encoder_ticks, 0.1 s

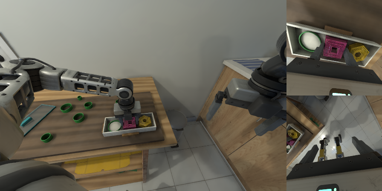R joints 97 40 -82 114 -79 99 -104, 377 -129 1039, 0 0 -100, 0 -100 0, 110. L joints 81 56 -101 117 77 -76 94, 373 219 845, 0 0 -100, 53 -85 0, 62. Torso joints 410. Base. Camera 117 34 1291, 69 30 -66, 40 -92 0
3157,2504,1118,3350,1146,3179,860,110,2966,2685,897,3374,2921,1188,3123,62,410,0,0,2048

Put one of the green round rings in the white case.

3157,2505,1118,3351,1146,3179,860,110,2981,2689,908,3385,2938,1170,3124,72,410,0,0,2048
